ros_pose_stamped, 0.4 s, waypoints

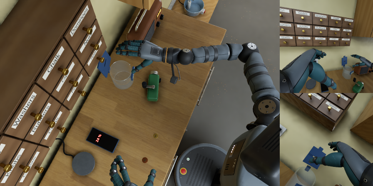R 607 -212 238, 74 21 -64, 62 18 77, 85, tips 60 20 121, 23 122 116, 4 120 123, -13 115 119, -29 105 102. L 395 165 396, 37 -70 -61, -90 -11 -42, 96, tips 15 12 123, 21 -106 124, 4 -106 125, -13 -107 122, -28 -104 102. Camera 335 171 1170, 18 -27 -95, -91 -42 -5
right_pose: {position: {x: 0.6074, y: -0.2123, z: 0.2381}, orientation: {x: 0.546, y: 0.724, z: 0.337, w: 0.254}}
right_gripper: {position: 0.0855}
right_thumb: {thumb_x: 0.0605, thumb_y: 0.0204, thumb_z: 0.1210}
right_index: {index_x: 0.0229, index_y: 0.1222, index_z: 0.1162}
right_middle: {middle_x: 0.0039, middle_y: 0.1196, middle_z: 0.1230}
right_ring: {ring_x: -0.0131, ring_y: 0.1145, ring_z: 0.1192}
right_little: {little_x: -0.0291, little_y: 0.1053, little_z: 0.1017}
left_pose: {position: {x: 0.3947, y: 0.1653, z: 0.3965}, orientation: {x: 0.612, y: -0.658, z: 0.423, w: 0.116}}
left_gripper: {position: 0.0960}
left_thumb: {thumb_x: 0.0150, thumb_y: 0.0120, thumb_z: 0.1231}
left_index: {index_x: 0.0211, index_y: -0.1056, index_z: 0.1242}
left_middle: {middle_x: 0.0040, middle_y: -0.1062, middle_z: 0.1253}
left_ring: {ring_x: -0.0126, ring_y: -0.1069, ring_z: 0.1215}
left_little: {little_x: -0.0282, little_y: -0.1044, little_z: 0.1022}

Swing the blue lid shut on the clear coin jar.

right_pose: {position: {x: 0.6073, y: -0.2122, z: 0.2384}, orientation: {x: 0.547, y: 0.723, z: 0.338, w: 0.254}}
right_gripper: {position: 0.0290}
right_thumb: {thumb_x: 0.0602, thumb_y: 0.1017, thumb_z: 0.0757}
right_index: {index_x: 0.0264, index_y: 0.1409, index_z: 0.0994}
right_middle: {middle_x: 0.0044, middle_y: 0.1514, middle_z: 0.1035}
right_ring: {ring_x: -0.0173, ring_y: 0.1418, ring_z: 0.1011}
right_little: {little_x: -0.0390, little_y: 0.1207, little_z: 0.0873}
left_pose: {position: {x: 0.3946, y: 0.1654, z: 0.3965}, orientation: {x: 0.612, y: -0.658, z: 0.424, w: 0.116}}
